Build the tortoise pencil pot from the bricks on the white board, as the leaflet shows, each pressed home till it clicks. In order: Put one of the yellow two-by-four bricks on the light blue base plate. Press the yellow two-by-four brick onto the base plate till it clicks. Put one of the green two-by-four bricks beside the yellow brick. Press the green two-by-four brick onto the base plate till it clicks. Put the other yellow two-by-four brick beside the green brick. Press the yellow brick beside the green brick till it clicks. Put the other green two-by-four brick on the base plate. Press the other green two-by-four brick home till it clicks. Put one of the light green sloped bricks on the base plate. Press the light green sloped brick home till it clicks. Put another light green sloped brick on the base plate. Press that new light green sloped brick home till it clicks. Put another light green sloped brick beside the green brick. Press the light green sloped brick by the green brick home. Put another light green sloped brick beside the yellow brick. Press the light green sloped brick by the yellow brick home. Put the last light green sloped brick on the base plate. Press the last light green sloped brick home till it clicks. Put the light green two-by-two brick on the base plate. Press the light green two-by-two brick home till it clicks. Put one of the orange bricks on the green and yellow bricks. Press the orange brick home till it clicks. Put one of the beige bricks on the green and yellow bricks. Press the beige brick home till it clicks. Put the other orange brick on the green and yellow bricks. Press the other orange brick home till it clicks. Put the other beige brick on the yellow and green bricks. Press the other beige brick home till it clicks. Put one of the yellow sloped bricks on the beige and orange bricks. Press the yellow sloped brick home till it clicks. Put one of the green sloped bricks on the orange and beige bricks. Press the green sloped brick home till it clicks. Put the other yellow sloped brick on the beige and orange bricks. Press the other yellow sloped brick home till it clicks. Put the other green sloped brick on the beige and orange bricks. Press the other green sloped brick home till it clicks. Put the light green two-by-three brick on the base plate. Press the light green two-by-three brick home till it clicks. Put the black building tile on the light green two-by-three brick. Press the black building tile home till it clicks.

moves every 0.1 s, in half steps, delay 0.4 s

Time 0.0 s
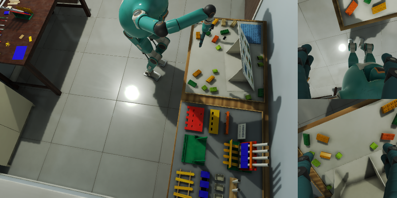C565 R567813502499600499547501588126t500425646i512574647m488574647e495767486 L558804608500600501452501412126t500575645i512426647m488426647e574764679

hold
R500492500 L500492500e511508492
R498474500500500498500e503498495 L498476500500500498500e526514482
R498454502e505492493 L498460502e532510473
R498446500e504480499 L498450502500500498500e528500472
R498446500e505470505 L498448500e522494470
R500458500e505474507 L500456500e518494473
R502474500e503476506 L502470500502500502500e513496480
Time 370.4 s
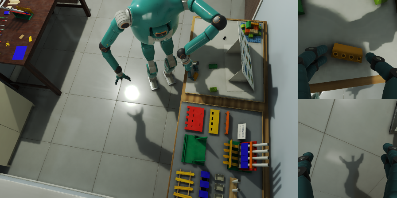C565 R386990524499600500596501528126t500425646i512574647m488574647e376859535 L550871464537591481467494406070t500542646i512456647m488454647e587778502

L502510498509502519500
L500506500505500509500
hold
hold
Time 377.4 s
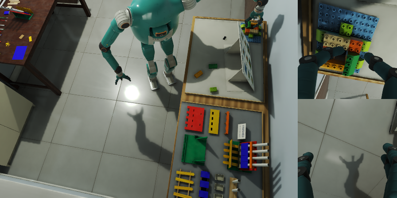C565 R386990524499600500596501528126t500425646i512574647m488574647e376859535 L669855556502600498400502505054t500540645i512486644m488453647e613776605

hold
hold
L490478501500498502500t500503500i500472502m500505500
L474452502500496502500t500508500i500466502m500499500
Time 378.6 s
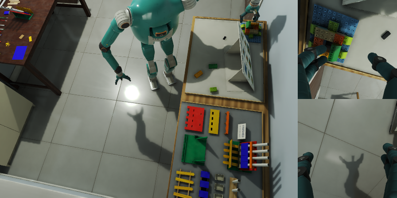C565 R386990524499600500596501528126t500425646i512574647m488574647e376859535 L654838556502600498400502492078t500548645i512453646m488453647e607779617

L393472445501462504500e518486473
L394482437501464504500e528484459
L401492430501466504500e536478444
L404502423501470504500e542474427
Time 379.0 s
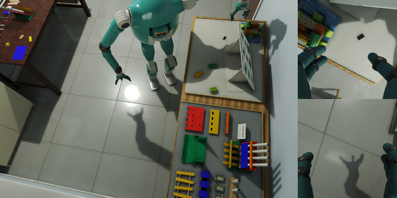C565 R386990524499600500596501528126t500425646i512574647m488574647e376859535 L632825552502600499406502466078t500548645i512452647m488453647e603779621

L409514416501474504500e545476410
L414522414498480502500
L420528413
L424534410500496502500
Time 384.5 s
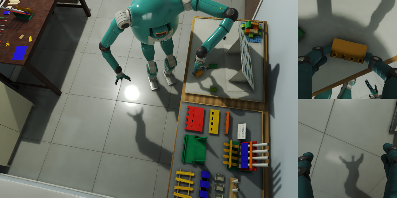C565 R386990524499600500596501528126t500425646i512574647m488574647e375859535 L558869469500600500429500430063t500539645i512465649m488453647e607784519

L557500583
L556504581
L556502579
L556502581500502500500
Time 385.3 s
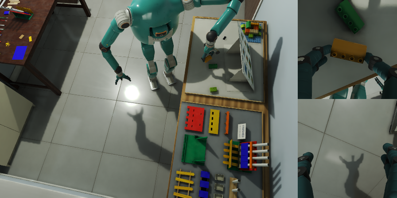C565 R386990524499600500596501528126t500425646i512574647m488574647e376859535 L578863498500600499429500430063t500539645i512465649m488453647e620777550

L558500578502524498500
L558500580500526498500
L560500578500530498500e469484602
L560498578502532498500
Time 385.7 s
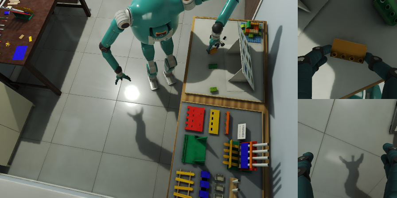C565 R386990524499600500596501528126t500425646i512574647m488574647e376859535 L590864515501600500422501437063t500539645i512465649m488453647e622774572

L560496576502532498500
L562496578500532498500
L563494573500532498500
L565492573499532496500e453488562
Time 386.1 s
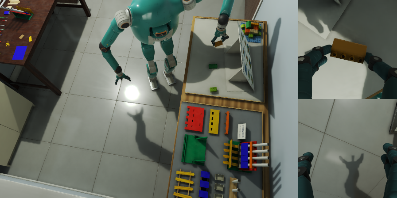C565 R386990524499600500596501528126t500425646i512574647m488574647e376859535 L603864532502600499411502454063t500539645i512465649m488453647e616769594

L569490571499532496500e455494553
L570488566500530498500e462496544
L574484562500526498500
L577480553500522498500e481486511
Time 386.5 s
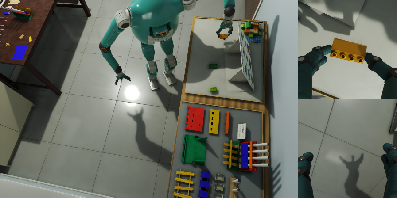C565 R386990524499600500596501528126t500425646i512574647m488574647e376859535 L617863548503600498403503476063t500539645i512465649m488453647e607765611

L583474542500518498500e494488499
L587468526502514498500e509500493
L588464509e522510483
L587466485500504500500
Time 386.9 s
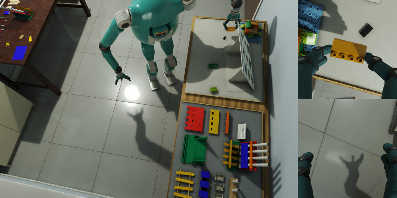C565 R386990524499600500596501528126t500425646i512574647m488574647e376859535 L632860562504600497400504495063t500539645i512465649m488453647e598764621

L582470470
L577486458
L569506457
L546524471
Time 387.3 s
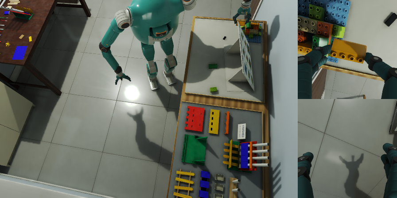C565 R386990524499600500596501528126t500425646i512574647m488574647e376859535 L651853566505600496400505504063t500539645i512465649m488453647e600764619

L522530487
L506522497
hold
hold
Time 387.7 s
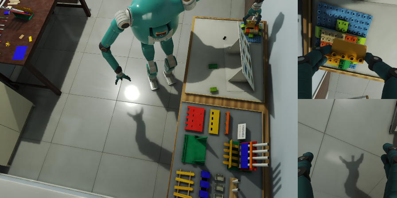C565 R386990524499600500596501528126t500425646i512574647m488574647e375859535 L666851558504600496400504504063t500539645i512465649m488453647e609767607

hold
L502504498
L502510498502500502500
L502520498
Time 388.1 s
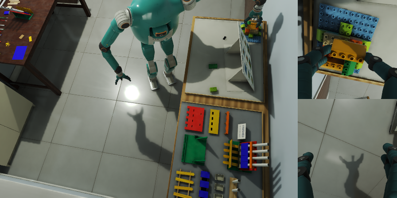C565 R386990524499600500596501528126t500425646i512574647m488574647e375859535 L668855557505600496400505504063t500539645i512465649m488453647e612768604

L502526500500500502500
L500522502
L501516504
L500510502
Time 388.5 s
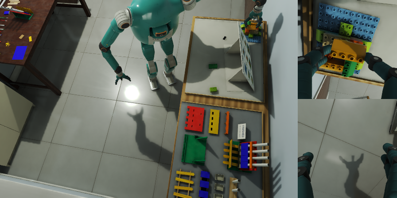C565 R386990524499600500596501528126t500425646i512574647m488574647e375859535 L668857557504600497400504504063t500539645i512465649m488453647e612768603

L500506500
L500504500
L500506500
L500506500
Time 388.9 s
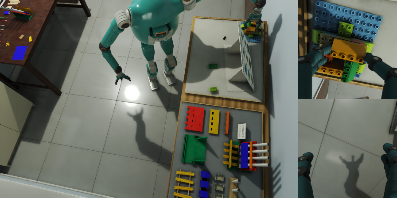C565 R386990524499600500596501528126t500425646i512574647m488574647e375859535 L668861557503600497400503504063t500539645i512465649m488453647e614769601

L500506500
hold
hold
L500506500t500501500i500514498
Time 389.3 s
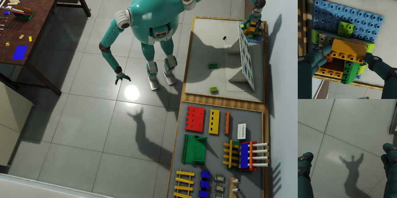C565 R386990524499600500596501528126t500425646i512574647m488574647e375859535 L668862557503600497400503504063t500539645i512465649m488453647e614769600

Li500505500
Li500499500m500499500
L498502500t500501500i500497500m500497500
L498498500t500502500i500496500m500496500
L500490500t500503500i500496500m500495500
L500476500t500507500i500487498m500492500
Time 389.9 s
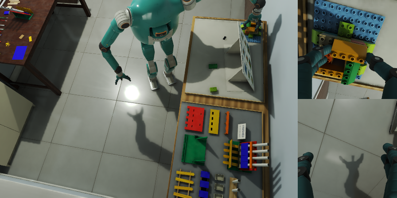C565 R386990524499600500596501528126t500425646i512574647m488574647e375859535 L668863557504600497400504504065t500541645i512465649m488453647e614769600

L502462500m500496500
L516466498502500498500i500492498m500500499e497502507
L531476493503500493500i500498498m500504499
L543488488503500491500m500506500
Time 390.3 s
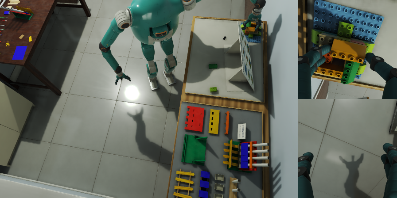C565 R386990524499600500596501528126t500425646i512574647m488574647e375859535 L668861557503600497400503504071t500543645i512461649m488449647e614769600

L549496487503500491500
L537504490503500493500
L521508495501500496500
L510512499
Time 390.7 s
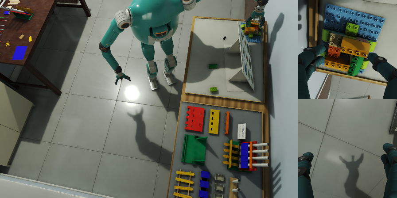C565 R386990524499600500596501528126t500425646i512574647m488574647e375859535 L673855556506600498400507504081t500548645i512451647m488448646e613769601

L502514500
L500522500
L500526500
L500530500t500500501
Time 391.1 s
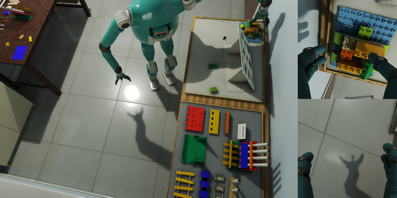C565 R386990524499600500596501528126t500425646i512574647m488574647e375859535 L680856554510599499401510504080t500549645i512452646m488451647e616770595

L500534500
L500532502
Lt500503502
L504530499
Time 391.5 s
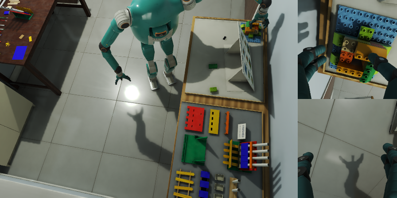C565 R386991524499600500596501528126t500425646i512574647m488574647e376859535 L679858554509600499401509504080t500548644i512452646m488452647e617771594

L504530497t500505502
Lt500506502
hold
Lt500507502
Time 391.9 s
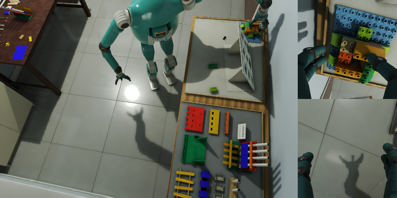C565 R386991524499600500596500528126t500425646i512574647m488574647e376859535 L679859554507600499400507504077t500546644i512452646m488452647e618771592

L502530498
L502526498t500507502i500501500m500501500
L502510500t500508502
L504490501
L502472502t500509501
L498456502t500503500
L484452502499496496500t500497499
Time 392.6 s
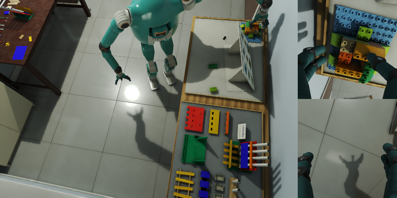C565 R386991524499600500596500528126t500425646i512574647m488574647e376859535 L679859554506600499400506504077t500546645i512452646m488452647e618771592

L468454505500490498500t500495499e480492543
L437456509500478500500t500495499
L409460512500464502500
L391464512500452502500
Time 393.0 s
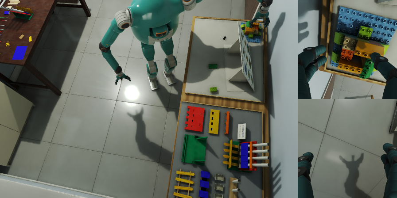C565 R386990524499600500596501528126t500425646i512574647m488574647e375859535 L679854554510600499401510504085t500554647i512452646m488452647e616770595

L386468507499442504500e456480555
L385472501499432504500e460484544
L384476495499424504500e464482532
L385478489499418506500e471482522
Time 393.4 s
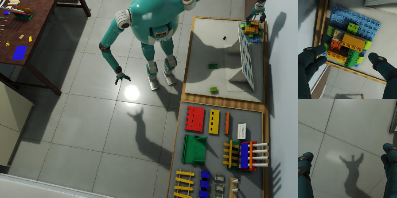C565 R386990524499600500596501528126t500425646i512574647m488574647e375859535 L667844556510599501401510489079t500549646i512452646m488452647e609766607

L386478481497414507500e478484513
L390480470497412505500e488484504
L395482461497410505500e499486492
L404484452497410505500e513488478
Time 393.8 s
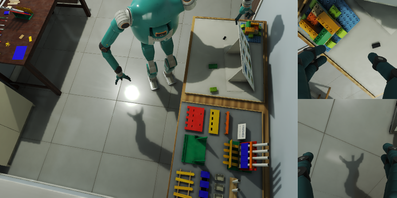C565 R386990524499600500596501528126t500425646i512574647m488574647e375859535 L642837557509600505418510444079t500548646i512452646m488452647e600762617

L412492440497410505500e527492462
L423500429496410503500e540498445
L434508421496412503500e550506430
L444516411496412503500e560516414
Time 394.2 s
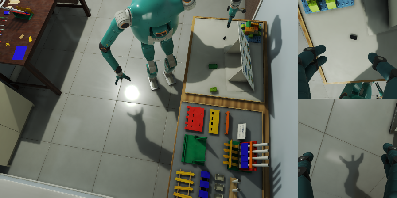C565 R386990524499600500596501528126t500425646i512574647m488574647e375859535 L619833551504600506468507406079t500548646i512452646m488452647e597758619

L453526404496412501500e564530402
L461538399498410498500
L467546398498412498500
L473550397498416498500
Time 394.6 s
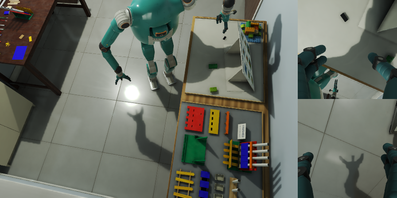C565 R386990524499600500596501528126t500425646i512574647m488574647e376859535 L602832537500600504531504405079t500548646i512452646m488452647e605758608

L477556398498422498500
L481562400498428498500
L484564403498436498500e507564398
L487562413498450498500
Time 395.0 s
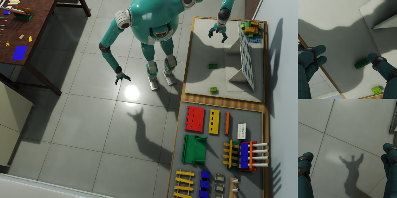C565 R386990524499600500596501528126t500425646i512574647m488574647e375859535 L593840516499600502582502443079t500548646i512452646m488452647e618767584

L491556427498462498500
L494550448500474498500
L497538468500484498500
L498520486498494500500
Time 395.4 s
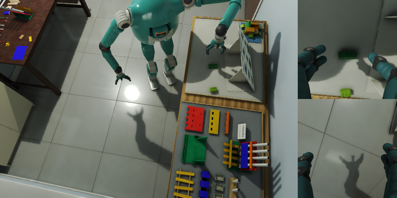C565 R386990524499600500596501528126t500425646i512574647m488574647e375859535 L588853494499600501600501493079t500548646i512452646m488452647e623783560

hold
hold
hold
hold
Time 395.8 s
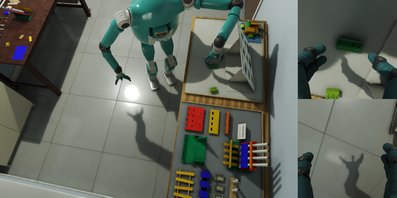C565 R386990524499600500596501528126t500425646i512574647m488574647e376859535 L587863482500600501599500514079t500548646i512452646m488452647e621792547

Le500492500
Le497478494
Le497468496
Le495468493
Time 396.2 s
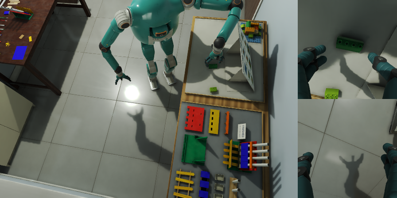C565 R386990524499600500596501528126t500425646i512574647m488574647e376859535 L587864482500600500599500515079t500548646i512452646m488452647e621792547

Le495468493
Le495468495
Le493468491
Le493466493
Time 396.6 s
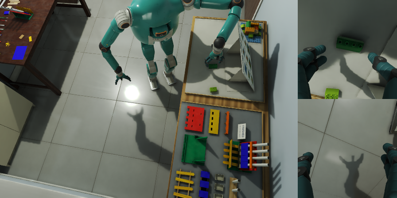C565 R386990524499600500596501528126t500425646i512574647m488574647e376859535 L587864482500600500599500514079t500548646i512452646m488452647e621788546

Le493472491
Le493474491
hold
hold
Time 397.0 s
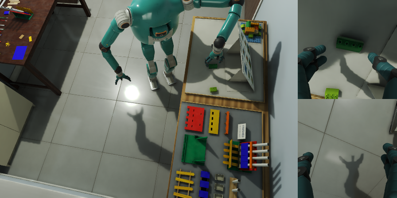C565 R386990524499600500596501528126t500425646i512574647m488574647e376859535 L587864482500600500599500514079t500548646i512452646m488452647e620781545

hold
L504516501
L507530503
L507540503
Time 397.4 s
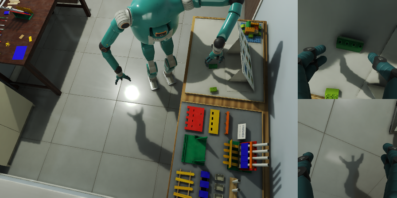C565 R386990524499600500596501528126t500425646i512574647m488574647e376859535 L587864482500600500599500514079t500548646i512452646m488452647e618776544

L503540504
L502534502
L500524500
L500512500500502500500
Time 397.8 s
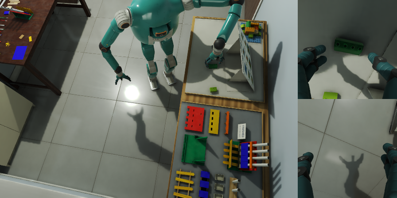C565 R386990524499600500596501528126t500425646i512574647m488574647e376859535 L588868482500600500599500514079t500548646i512452646m488452647e618777543

hold
hold
Lt500492500i500508500
Li500519501
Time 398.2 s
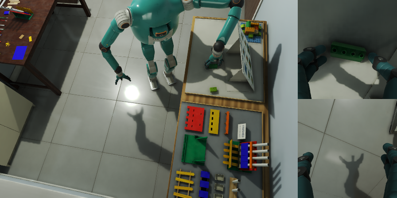C565 R386990524499600500596501528126t500425646i512574647m488574647e376859535 L588875483500600500599500514079t500548646i512452646m488452647e618780542

hold
Li500517500
Li500518499
Lt500495499i500520497
Lt500491498i500521495
